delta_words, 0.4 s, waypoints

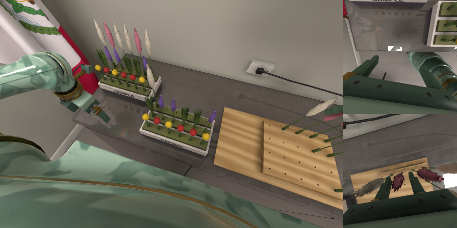R 595 421 244, 12 94 32, 94 0 -34, 46. L -285 434 263, 3 100 6, 85 0 -53, 110. Base. Camera 637, 0 86 50, 100 0 0

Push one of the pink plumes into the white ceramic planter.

R down 1 away 3 tipaway 0 L right 0 ccw 1 tipright 1 B500500500
